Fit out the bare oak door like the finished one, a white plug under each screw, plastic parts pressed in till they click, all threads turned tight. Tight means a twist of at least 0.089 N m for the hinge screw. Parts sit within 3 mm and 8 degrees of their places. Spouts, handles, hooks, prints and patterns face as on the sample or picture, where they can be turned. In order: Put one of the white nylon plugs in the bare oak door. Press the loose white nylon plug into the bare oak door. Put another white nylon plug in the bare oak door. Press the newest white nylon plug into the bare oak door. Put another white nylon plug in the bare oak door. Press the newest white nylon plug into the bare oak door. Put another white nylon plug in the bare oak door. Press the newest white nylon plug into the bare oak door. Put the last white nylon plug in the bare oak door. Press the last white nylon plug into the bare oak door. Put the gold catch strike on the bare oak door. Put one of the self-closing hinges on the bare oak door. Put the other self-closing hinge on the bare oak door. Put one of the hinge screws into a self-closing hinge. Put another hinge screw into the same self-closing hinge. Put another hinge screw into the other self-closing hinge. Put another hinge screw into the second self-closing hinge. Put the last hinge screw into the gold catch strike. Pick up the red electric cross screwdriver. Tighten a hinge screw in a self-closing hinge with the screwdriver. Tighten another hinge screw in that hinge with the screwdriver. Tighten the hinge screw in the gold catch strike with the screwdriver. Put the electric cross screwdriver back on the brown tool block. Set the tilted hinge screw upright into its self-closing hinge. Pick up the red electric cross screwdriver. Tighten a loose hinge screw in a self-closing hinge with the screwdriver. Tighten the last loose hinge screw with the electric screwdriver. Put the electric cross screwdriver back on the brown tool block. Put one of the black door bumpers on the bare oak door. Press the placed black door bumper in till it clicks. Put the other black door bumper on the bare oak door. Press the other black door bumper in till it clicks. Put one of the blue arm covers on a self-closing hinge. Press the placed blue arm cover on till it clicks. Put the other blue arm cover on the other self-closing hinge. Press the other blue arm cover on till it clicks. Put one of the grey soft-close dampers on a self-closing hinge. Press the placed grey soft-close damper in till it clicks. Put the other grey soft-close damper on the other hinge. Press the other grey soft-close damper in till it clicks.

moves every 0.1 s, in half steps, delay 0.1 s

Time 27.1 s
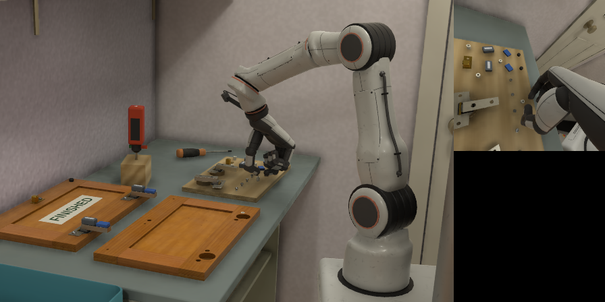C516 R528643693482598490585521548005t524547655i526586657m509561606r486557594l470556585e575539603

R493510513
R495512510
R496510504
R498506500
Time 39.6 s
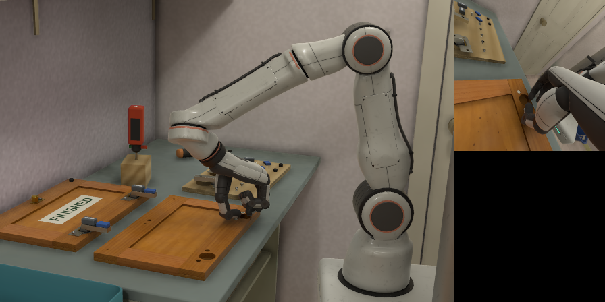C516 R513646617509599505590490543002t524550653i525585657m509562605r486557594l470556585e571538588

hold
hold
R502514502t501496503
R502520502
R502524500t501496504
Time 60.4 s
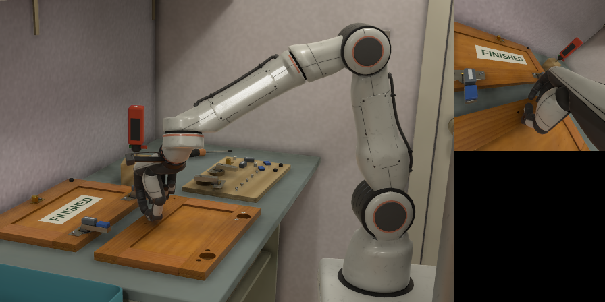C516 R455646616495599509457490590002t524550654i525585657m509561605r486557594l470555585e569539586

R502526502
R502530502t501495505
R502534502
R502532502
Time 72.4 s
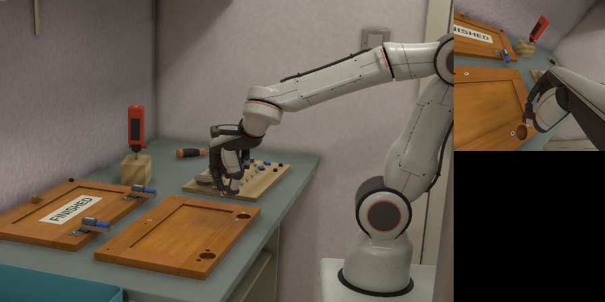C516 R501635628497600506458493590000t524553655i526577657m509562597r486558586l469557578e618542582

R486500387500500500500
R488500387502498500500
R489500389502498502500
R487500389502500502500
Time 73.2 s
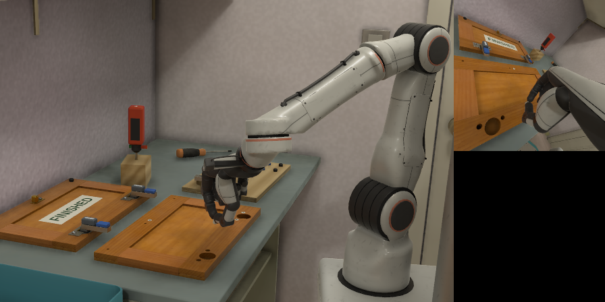C516 R497635584493599515458484589000t524553655i526577657m509562597r486558586l469557578e601538594

R494512454498500498500
R496526474
R497536488498500500500
R498532496
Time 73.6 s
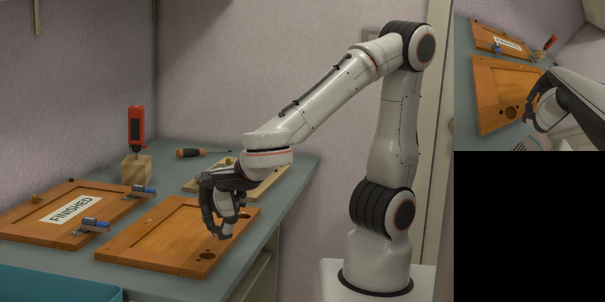C516 R495637572493599516458483589000t524553655i526577657m509562597r486558586l469557578e592537590

R500522500
R500510502
hold
hold
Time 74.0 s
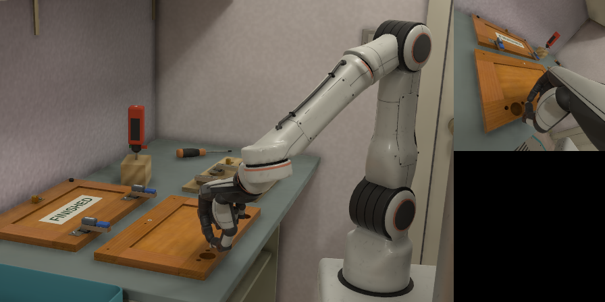C516 R495643571493599515459483589000t524553655i526577657m509562597r486558586l469557578e590537588

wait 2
R500500502
hold
R502500504
hold
R500500502
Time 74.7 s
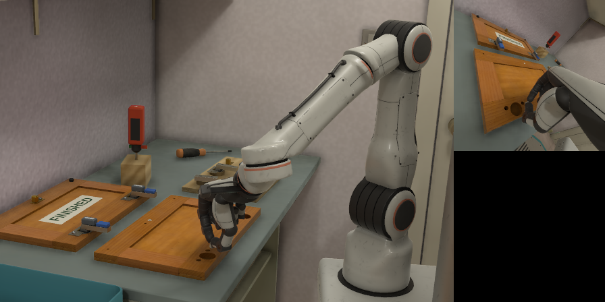C516 R495643571493599515459484590000t524553655i526577657m509562597r486558586l469557578e590537588

hold
hold
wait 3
R496500500
R492502499
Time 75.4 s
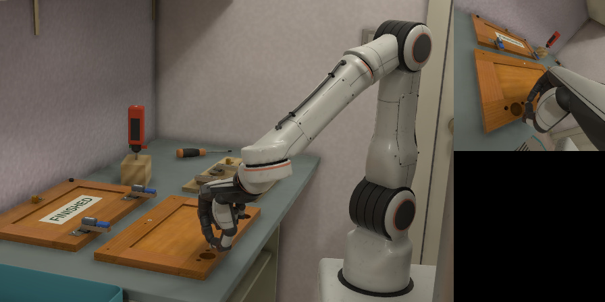C516 R495644571493599515459484589000t524553655i526577657m509562597r486558586l469557578e590537588

R490504497
R492504499
R496502500
R500502500
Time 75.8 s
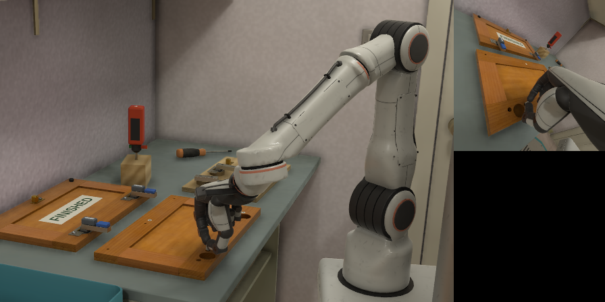C516 R493645571493599515459484590000t524553655i526577657m509562597r486558586l469557578e588537587

R500502500
hold
hold
hold
R502500502
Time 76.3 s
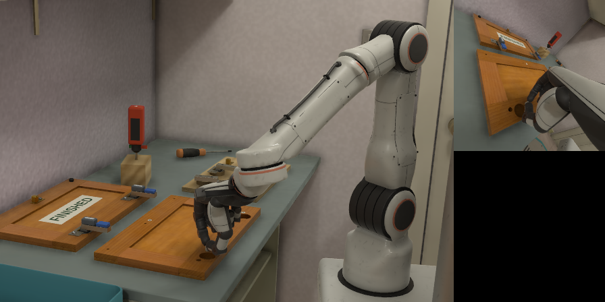C516 R493645571493599515459484590000t524553655i526577657m509562597r486558586l469557578e588537587

hold
R502502500
R502502500496500498500
R500502502487500493500
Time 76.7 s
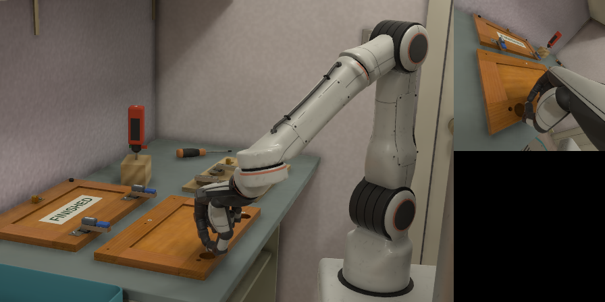C516 R493645570493599515458484590000t524553655i526577657m509562597r486558586l469557578e588537587

R499500506479500490500
R499500508473500488500
R499500508471500488500
R497500508471500488500
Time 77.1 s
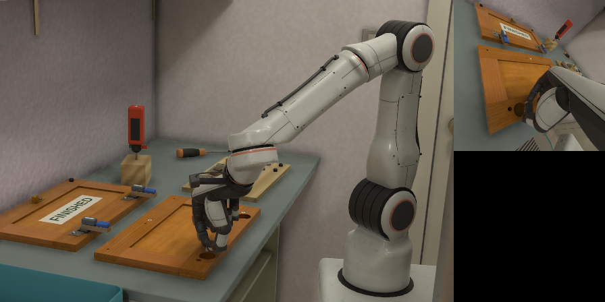C516 R493646570501600498458502591000t524553655i526577657m509562597r486558586l469557578e591537589

R497500508475500488500
R499500508485500493500
R500498504494500499500
hold
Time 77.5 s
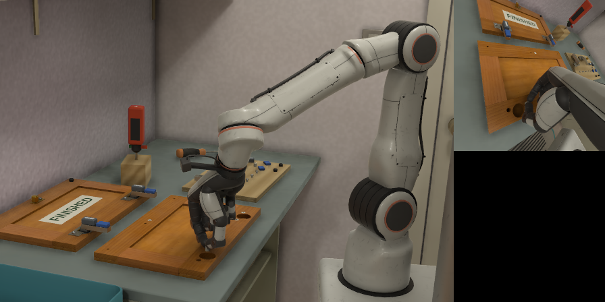C516 R493646571508598483459519589000t524553655i526577657m509562597r486558586l469557578e594537589

hold
Rt500503499i500499500
Rt500501500
Rt500499500i500501500
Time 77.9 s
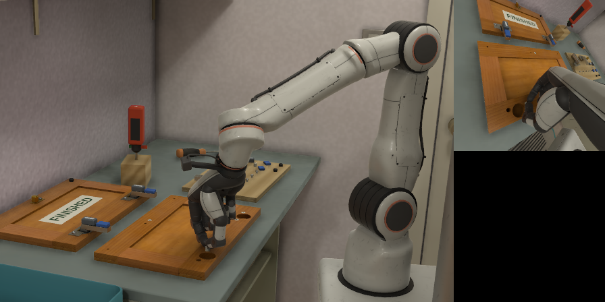C516 R493646571508598483459519589000t524553655i526577657m509562597r486558586l469557578e595537589

Rt500498500
Rt500497500i500503500
Rt500497500i499503500
Rt500497500i499506500m500500503r500500503l500500502
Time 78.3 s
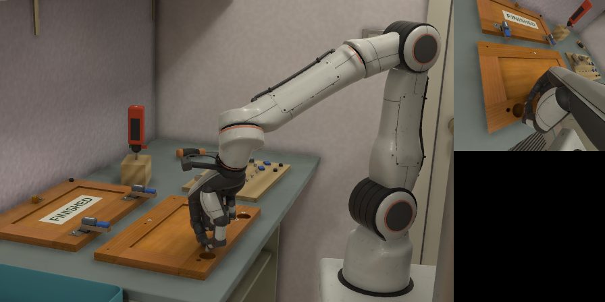C516 R493646571508598483459519589000t524551655i526579657m509562597r486558586l469557578e595537589

Rm500499505l501498504
Rm500499505r500500503l501498504
Rt501500500m500500503r500500503l501499504
Rm500500503r500500503
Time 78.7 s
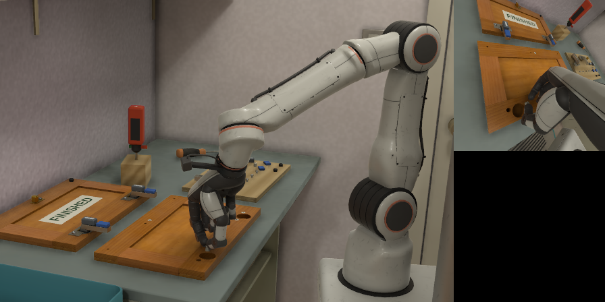C516 R493646571508598483459519589003t524548655i525584657m509561602r486558590l470555582e595537589

Rm500501503r500500503
R500498500502500500500r500499502
R500498500506500501500
R502498500510500505500
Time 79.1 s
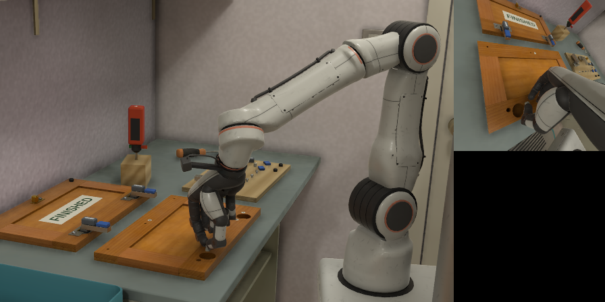C516 R493646571508598484459518589003t525549655i525585657m509562605r486558593l470555584e594537589

R506500497519500508500
R507498493523500512500
R506500496517500509500
hold
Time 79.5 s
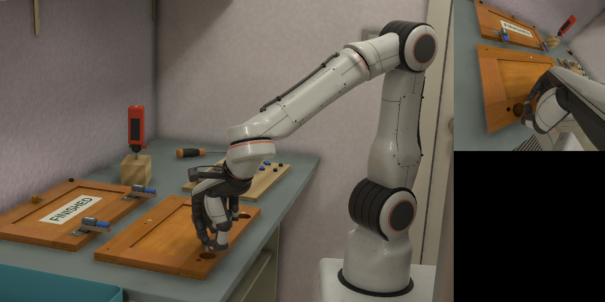C516 R494645571502600496458504591003t525549655i525585657m509562605r486557594l470555584e593537590

hold
hold
hold
R500492502
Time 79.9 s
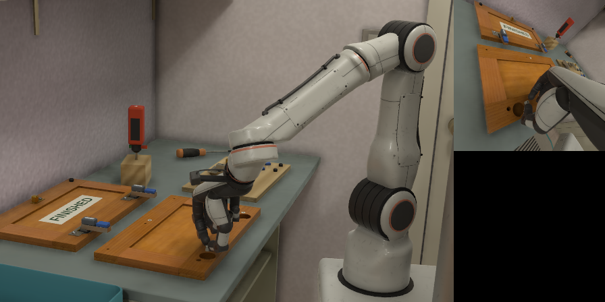C516 R494646571501600499458501591003t525549655i525585657m509562605r486557594l470555584e593537589

R500488502
R498492504504500502500
R495498508506500503500
R491500513510500505500
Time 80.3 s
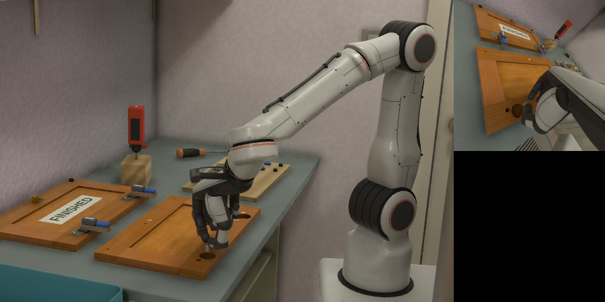C516 R493644571500600501458499591003t525549655i525585657m509562605r486557594l470555584e593537590

R489500515512500505500
R491500513512500505500
R495500508508500503500
R498502504
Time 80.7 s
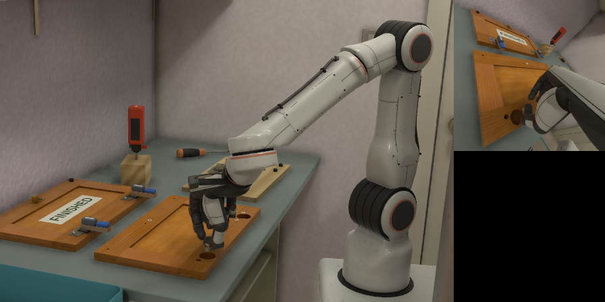C516 R491644574496600509458490590003t525549655i525585657m509562605r486557594l470555584e591537588

R500506502
R500506502
R500506502
R500506502
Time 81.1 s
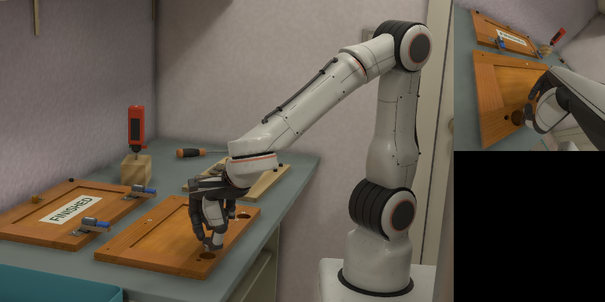C516 R491645575496599510458489590003t525549654i525585657m509562605r486557594l470555584e590537588

R500508502
R500512502t500499501
R500514502
Rt500498501
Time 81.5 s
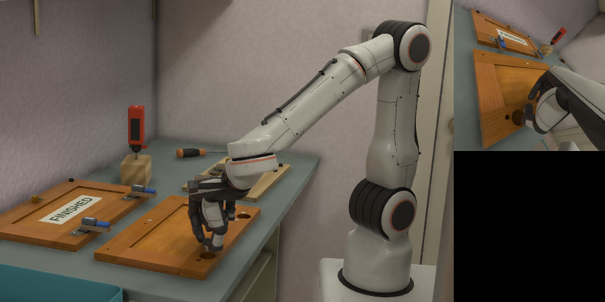C516 R491646574496599509458490590002t524550654i525585657m509562605r486557594l470555584e589537588

hold
hold
R502512504t501497503
R502518504
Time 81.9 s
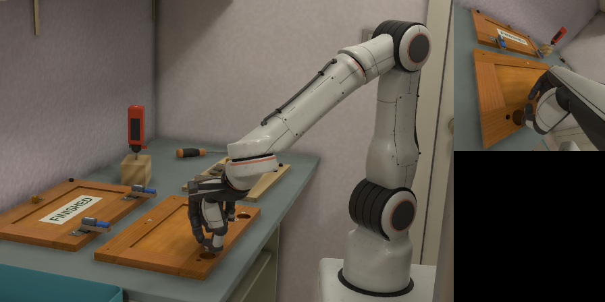C516 R491646574496599509458490590002t524550653i525585657m509562605r486557594l470555584e589537587

R502524504
R502528504502500500500t501497504
R502526502
R502532504t502497505
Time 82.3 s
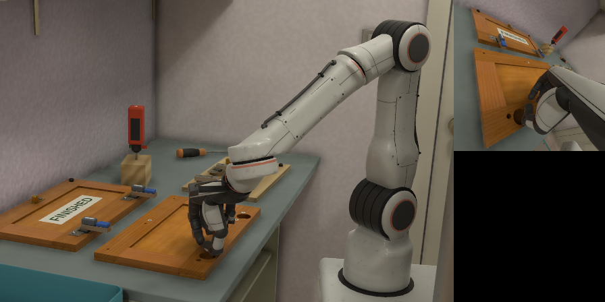C516 R491647574495599509458490590002t524550652i525585656m509562605r486557594l470555584e589537587

Rt501498503i500498500
Rt501499502i500498500m500500496r500501497l501501497
Rr500500496
Rm500500495r500500496l501500496
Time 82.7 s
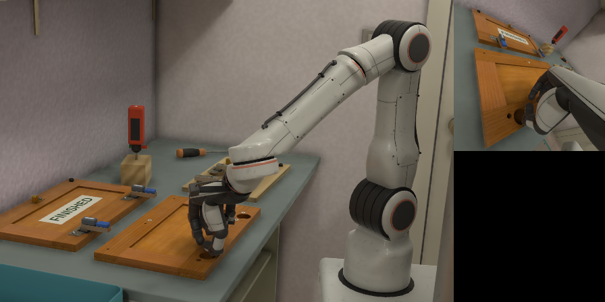C516 R490648574495600508458490590002t523550651i525585655m509562603r486558592l470556582e589537587

R502526504m500500496r500500496l500501497
R502512504
R502496504
R502484504m500500499r500501498l500500499
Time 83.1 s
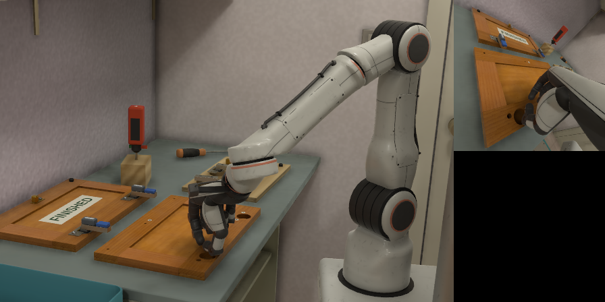C516 R491647574496600509458490590002t524550652i526583656m509562598r486557587l470557579e589537587

R500476502t501498502i500502501m499500507r500500506l501497505
R502472502t500498501l501497505
R502478502
Rm500500502r500500502l500501502
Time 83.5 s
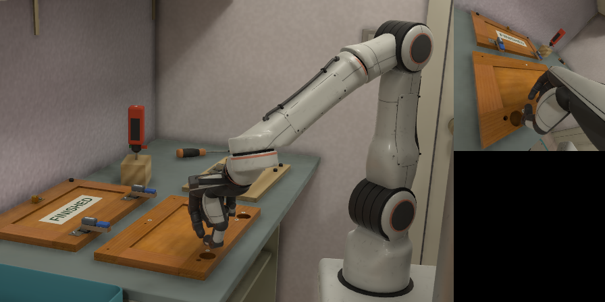C516 R491643575496599510458489590004t524548655i526585657m509562604r486557593l470554583e591537588

hold
R500500502
R503496506
R503492510498502500500
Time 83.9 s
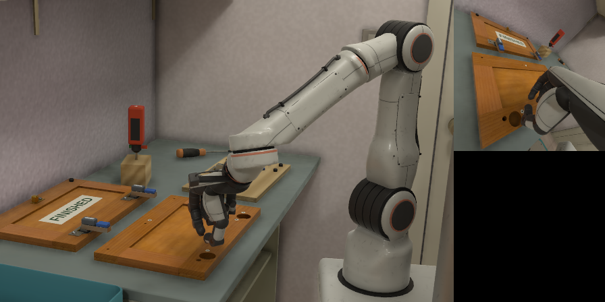C516 R491642575496599510458489590005t524547655i526586657m509561605r486557594l470555585e591537589

R509492531498506500500
R515496557496508502500
R521500583496512502500
R527500600496516502500
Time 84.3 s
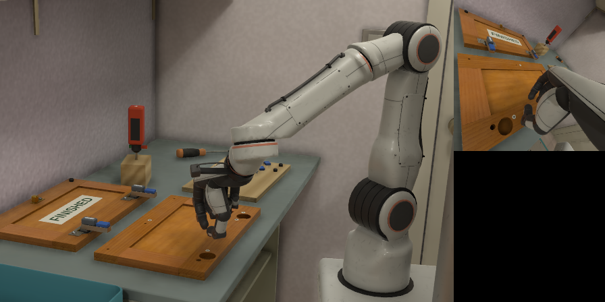C516 R493641583496600508462491592005t524547655i526586657m509561605r486557594l470555585e596537591

R529500610494518503500
R530498612494520503500
R529498610496520502500
R530500612498520502500
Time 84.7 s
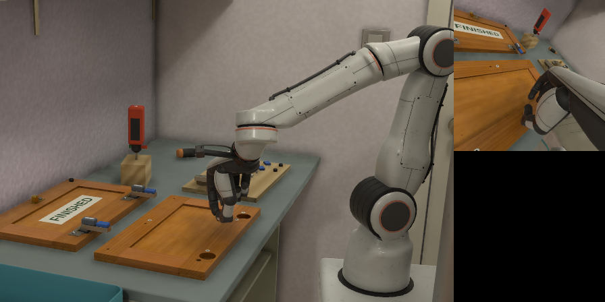C516 R499641606495600502475497597005t524547655i526586657m509561605r486557594l470555585e608539591

R530498612498518502500
R530498612498518500500
R529500610496520500500
R529500610496520500500
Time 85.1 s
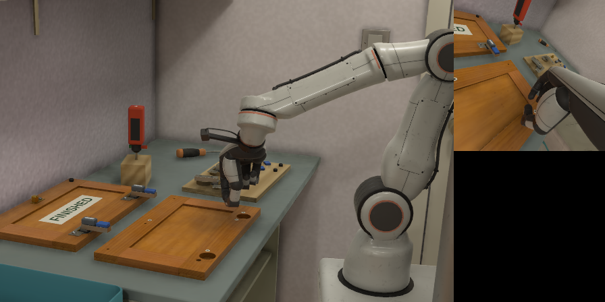C516 R505641629494600498488501599005t524547655i526586657m509561605r486557594l470555585e613540584

R529500610498518500500
R530498612498518500500
R530500612498520500500
R528498612498520500500
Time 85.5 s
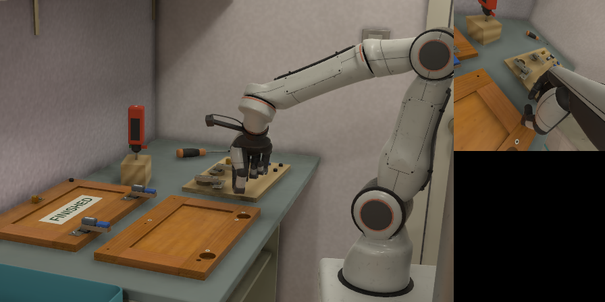C516 R510641649493600494499506600005t524547655i526586657m509561605r486557594l470555585e606539578

R527500610498518498500
R529500610498518498500
R529500610498520498500
R527498610498520498500
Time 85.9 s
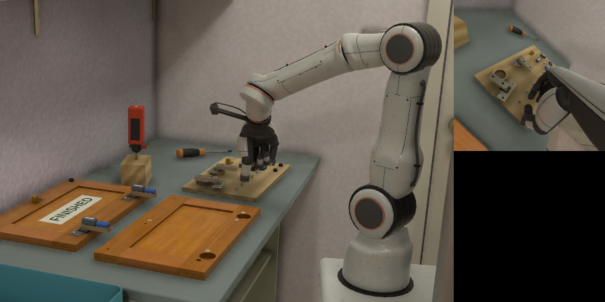C516 R517641676492599489514512598005t524547655i526586657m509561605r486557594l470555585e593537582

R527498610498518498500
R530500612496518498500
R530500612496518498500
R527500610496518498500
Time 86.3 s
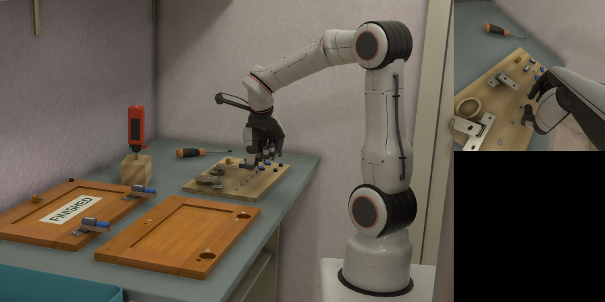C516 R522641699491599485528517595005t524547655i526586657m509561605r486557594l470555585e581537595

R527500608496518496500
R527500606496518496500
R524500596498516498500
R518500575500512498500
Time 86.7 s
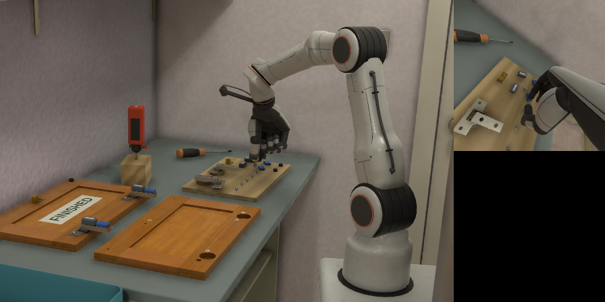C516 R528640722491598481540521589005t524547655i526586657m509561605r486557594l470555585e573542613

R512506545500508498500
R504514520
R500512504502502500500
R500504500
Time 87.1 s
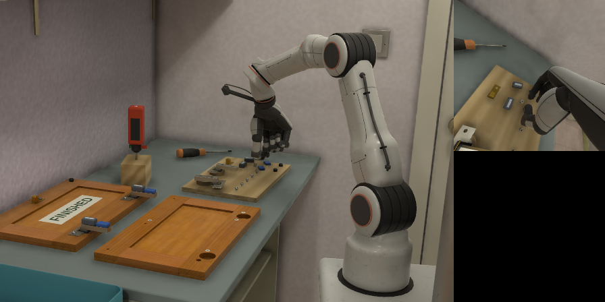C516 R530643731491598480544522587005t524547655i526586657m509561605r486557594l470555585e570546623

hold
hold
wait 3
R502498496
hold
